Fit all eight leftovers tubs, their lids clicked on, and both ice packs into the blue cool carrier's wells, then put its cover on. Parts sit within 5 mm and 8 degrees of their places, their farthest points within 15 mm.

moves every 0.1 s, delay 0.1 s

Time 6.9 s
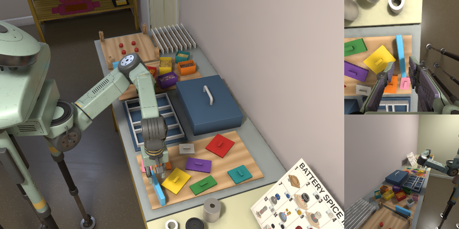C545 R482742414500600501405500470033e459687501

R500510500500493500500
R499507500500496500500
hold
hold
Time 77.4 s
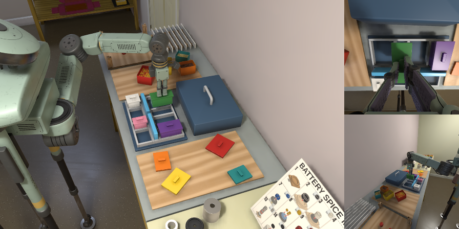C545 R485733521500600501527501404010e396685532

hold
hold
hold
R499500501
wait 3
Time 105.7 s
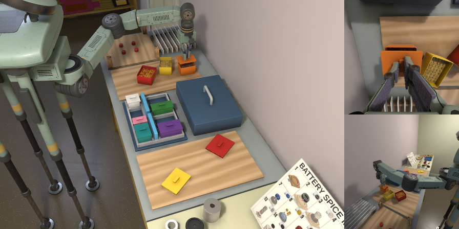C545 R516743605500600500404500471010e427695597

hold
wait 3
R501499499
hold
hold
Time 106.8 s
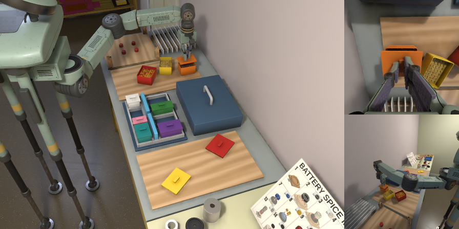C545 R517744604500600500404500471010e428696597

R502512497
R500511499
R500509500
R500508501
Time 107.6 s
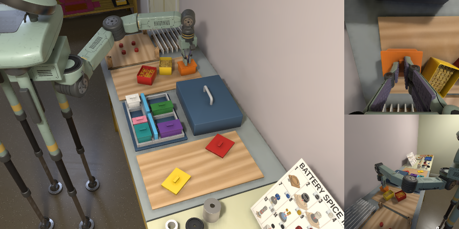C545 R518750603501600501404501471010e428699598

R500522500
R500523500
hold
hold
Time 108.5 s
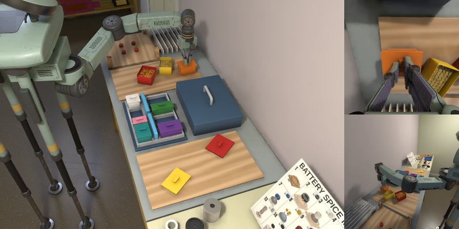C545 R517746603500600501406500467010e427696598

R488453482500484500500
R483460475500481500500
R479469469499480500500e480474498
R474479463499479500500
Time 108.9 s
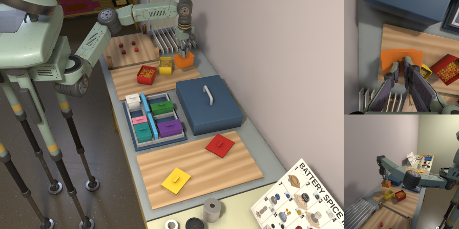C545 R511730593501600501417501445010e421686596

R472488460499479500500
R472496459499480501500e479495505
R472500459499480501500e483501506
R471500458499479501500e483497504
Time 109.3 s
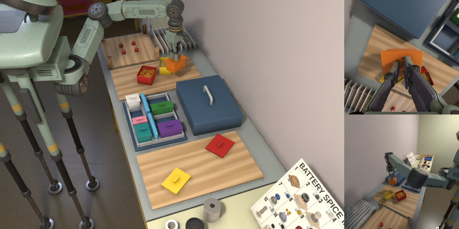C545 R499727577501600501436501423010e412681598

R471500458499479500500e486499503
R471500457499479500500e489502504
R471501458499479501500e491501502
R472500459499479501500e496503502
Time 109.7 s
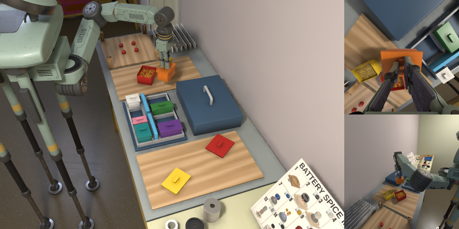C545 R487727560501600501462501408010e407681599

R472500458500479500500e496500501
R472500458499479500500e499501501
R472500459499480501500e502499499
R471501458499480501500e507503500
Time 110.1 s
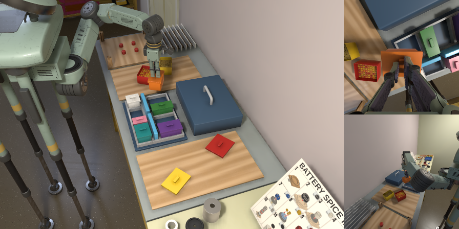C545 R475727543501600501490501400010e406681599

R471502458499479500500e509501498
R471504457499480500500e513501497
R471505456499481501500e517500496
R473506460499486501500e524505495
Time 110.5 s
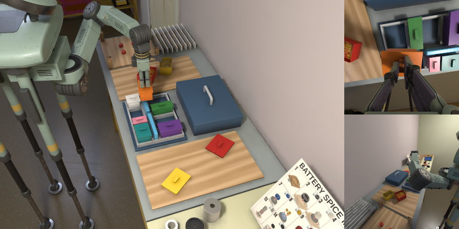C545 R465728528501600501515501401010e409681598

R477508465499490500500e523505495
R484510475499495500500e516502496
R490510485e508500497
R496506493
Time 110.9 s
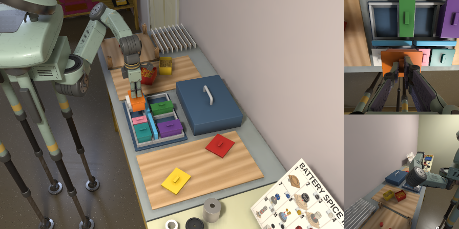C545 R456732515500600500528500404010e417681596

R499502498
hold
hold
R499507500
R499515500
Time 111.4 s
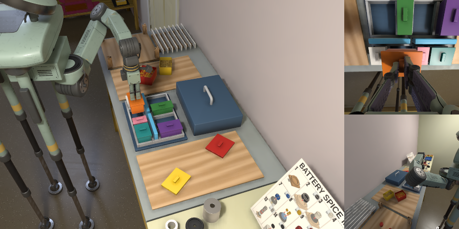C545 R456733515500600500527500404010e417682596

R499522501
R500524501
R500522500
R500518500
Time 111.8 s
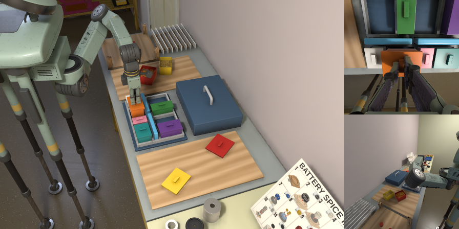C545 R455742515500600500527500404010e418684597

R500515500
R500513500
R500511500
R500510500
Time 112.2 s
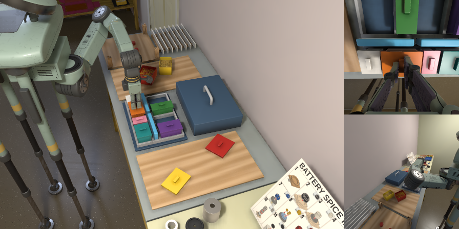C545 R455748515500600500527500404010e419686598

R500506500
hold
hold
R500501500500500500522
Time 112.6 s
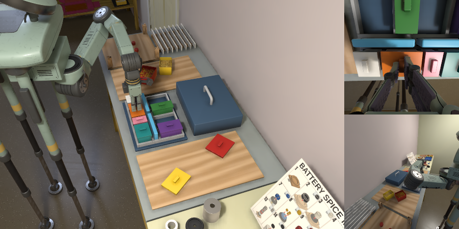C545 R456750515500600500527500404010e419686598

hold
hold
hold
R500501500
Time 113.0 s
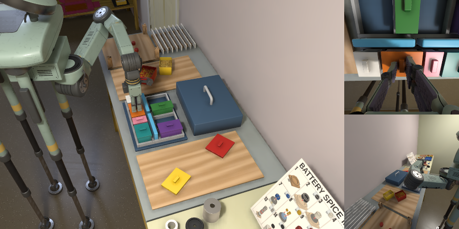C545 R455750515500600500527500404024e419686598

hold
hold
hold
R500494499
R502487497e504498497
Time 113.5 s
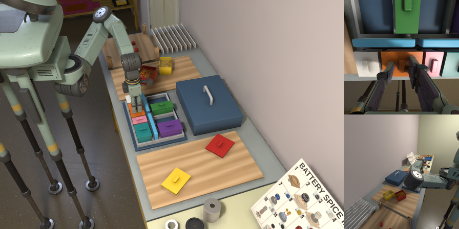C545 R455749515500600500527500404033e419686598

R506480488500498500500e519503493
R511478478500497500500e532500486
R518481465500494500500e547497474
R523486456500491500500e553493465
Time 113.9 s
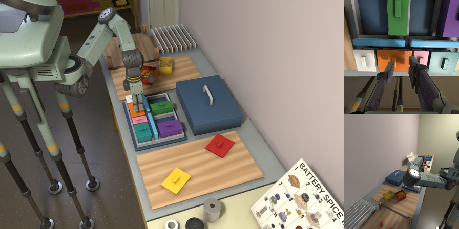C545 R460741507500600500532500405033e430686592

R527492448500489500500e558497457
R527497448500488500500e553500454
R527500447500488499500e551507452
R528502446500487499500e546509450
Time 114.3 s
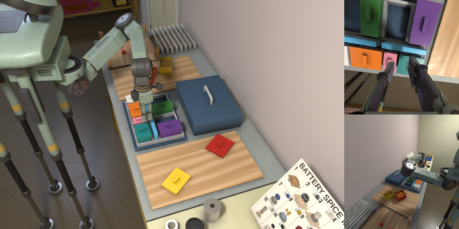C545 R469739488500600501545501411033e448685578

R528504445499487499500e538504449
R528505446499487499500e529498449
R528506446499488499500
R528508446500488499500
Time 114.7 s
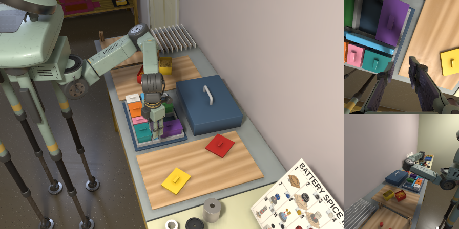C545 R480740466500600501560501420033e464686557

R528509446499488499500
R528509447499487499500
R528512448499488499500
R527514451499489499500
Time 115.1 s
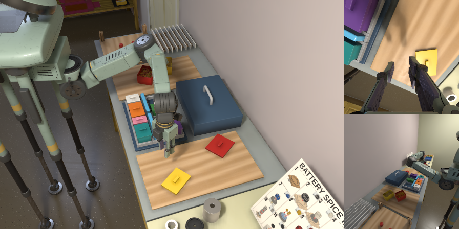C545 R491744444499600501573501432033e472686534

R523517457499492499500
R519519465499494499500
R512519478
R507515490
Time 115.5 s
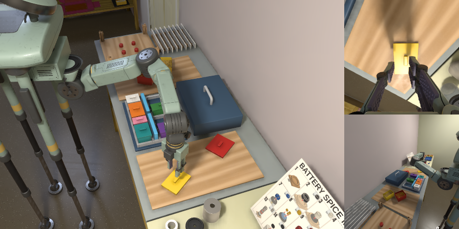C545 R499751426500600501580501440033e475692513

R503509497
hold
hold
hold
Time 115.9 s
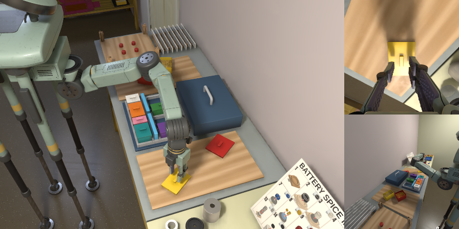C545 R500754425500600500580500440033e475693513

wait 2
R500505500500499500500
R500511500
R500515500
R500516500
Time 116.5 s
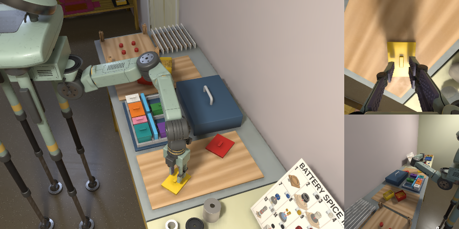C545 R500756425500600500580500440033e475694513

R500513500
R500510500500500500467
R500506500
hold
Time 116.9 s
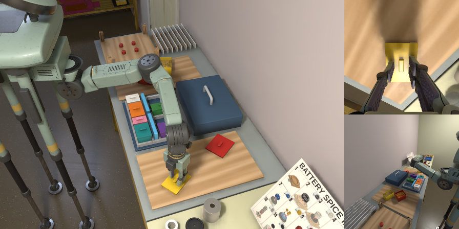C545 R500761425500600500580500440029e476696513

R500501500
hold
hold
R500493500
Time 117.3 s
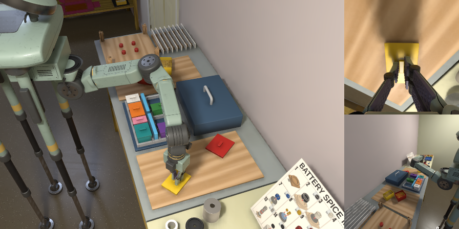C545 R500762425500600500580500440011e476696513

R500484502
R499473506
R499467512500499500500e497488512
R498465524500498500500e496485523
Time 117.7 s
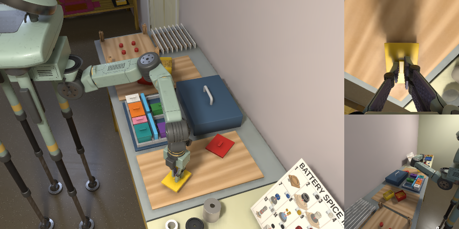C545 R500756426500600500580500440010e475694514

R498466537500496500500
R497472548500495500500
R496479553500495501500
R496486557501494501500e489497552
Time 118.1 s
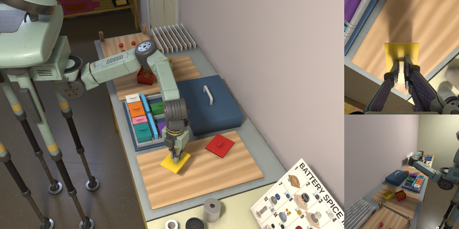C545 R499741443502600499583498445010e472685532

R495490559501493501500e490509553
R496495559501493501500e487509552
R496497559500494501500e481504551
R495499558500494501500e477502549
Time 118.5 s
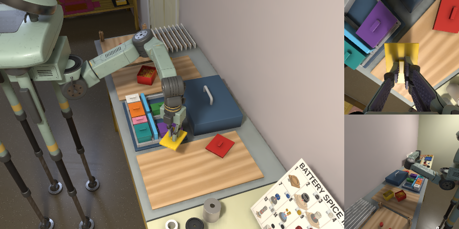C545 R498738466501600500588499453010e466687554

R495501559501493501500e474503548
R496501558501493501500e472504545
R496502559501494501500
R496502559500494500500
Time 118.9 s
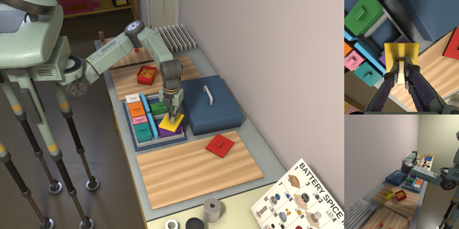C545 R496738490501600500592499461010e454689573

R496502559500493500500
R496502558500493500500e462501534
R496502559501494501500e461500531
R495502558501494501500
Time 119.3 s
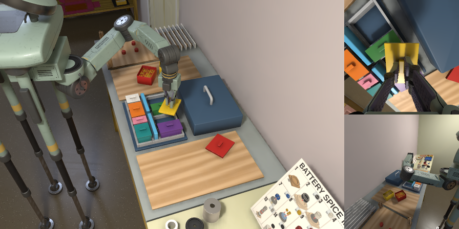C545 R494739515501600499595499470010e439690589

R495502559501494500500
R496501558500493500500
R496501559500493500500
R496502559500493500500
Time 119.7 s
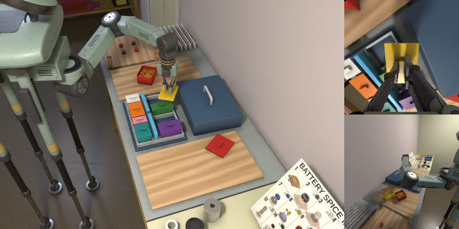C545 R492739538500600499598499479010e423693599

R495502559501494500500e467510515
R495502558501494500500
R496502558501494500500
R496502558501494500500
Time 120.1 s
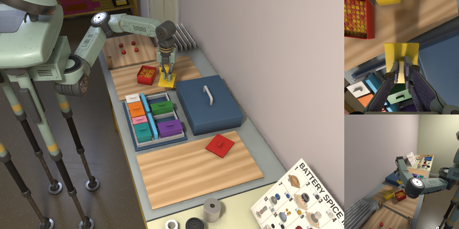C545 R491740562501600499599499487010e410697604

R496502559501494500500e476500505
R496503556500495500500e480498503
R496503555500495500500e484502503
R496503550
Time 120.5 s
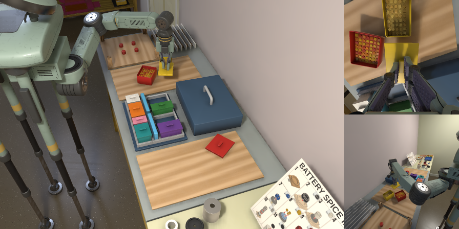C545 R489741586500600499600500495010e401697606

R497504541501498500500
R498504529
R499504519
R500503508
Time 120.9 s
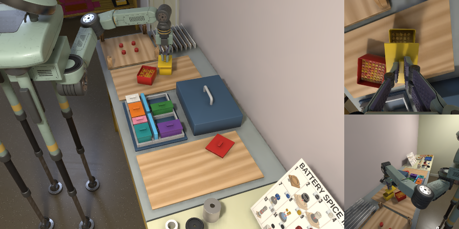C545 R488742601500600499600500498010e399699606

hold
R500500500
hold
hold
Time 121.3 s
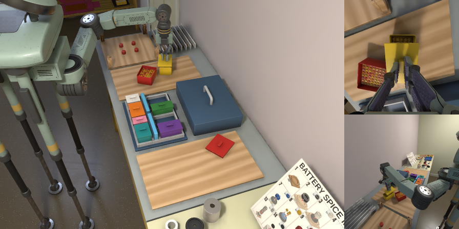C545 R488743603500600500600500498010e399699607

hold
R501502505
R502505511
R502509513
R502512511
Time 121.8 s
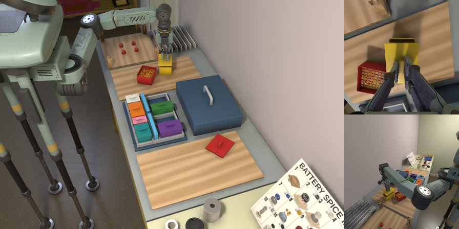C545 R489745607500600500600500498010e399700607

R501512506501500500500
R500510502
R499509500
R500509500
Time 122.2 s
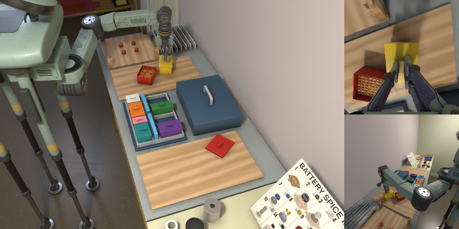C545 R489749608500600501600500498010e399702607

R500510500
R500512500
R500517500
R501521500
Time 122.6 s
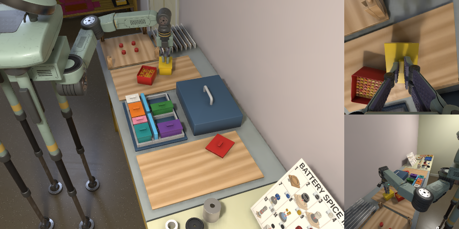C545 R489750608501600501600499498010e399703607

R501522500
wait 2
R501514500
R501505498500501501500
R501490493500503501500
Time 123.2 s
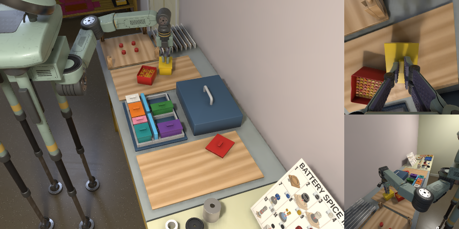C545 R489750608501600501600499498010e399703607

R501474484500506501500
R500460471500512500500
R500460461500516500500
R501468453500519500500e506473492
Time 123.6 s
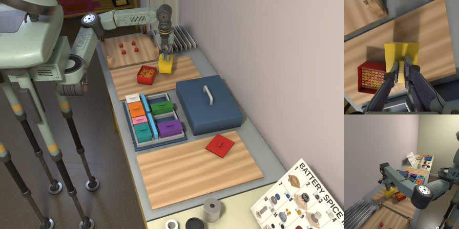C545 R489740600501600501599499486010e400696606

R501474448500521500500e508473491
R500480445500521500500
R501484444499521501500
R501487443499521501500
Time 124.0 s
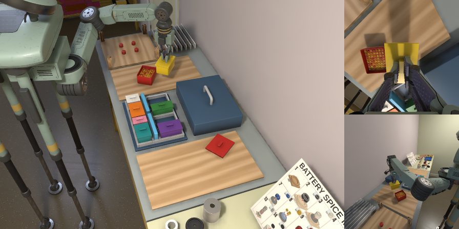C545 R489729579501600501591500458010e405688602

R501490444499521500500
R501491443499521500500
R501493443500521500500
R501495443500520500500
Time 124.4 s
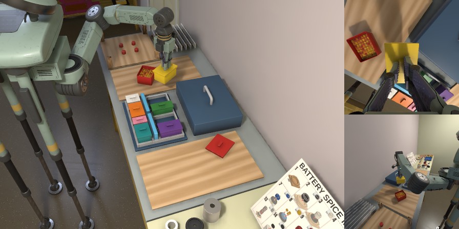C545 R489725555500600501575500433010e414685599

R501496442499521500500
R501497442499521501500
R501499443500520500500e540506483
R501502442500520500500e542509481
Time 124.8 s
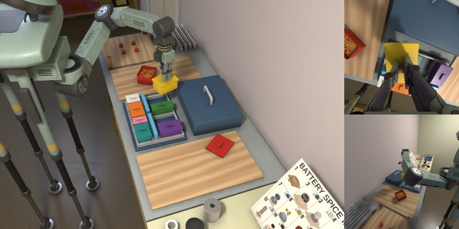C545 R489724534500600501555500416010e424683594

R501506443499519500500
R501511451499514500500
R501516460499509500500
R501518476500504500500
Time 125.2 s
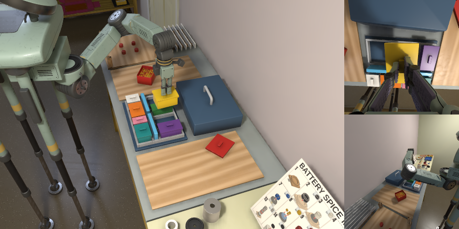C545 R489727510500600501530501405010e443685583

R501516489500502500500
R499510497
hold
hold
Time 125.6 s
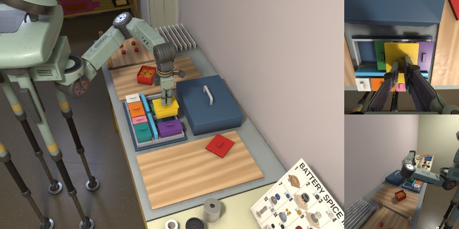C545 R489733505500600501527501404010e445686582

hold
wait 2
R501499501
hold
R500500501
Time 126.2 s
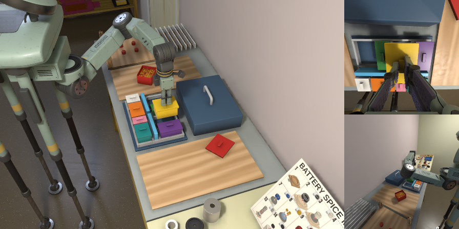C545 R490732505500600501528501404010e445686582

hold
hold
hold
R500507499
R499515499
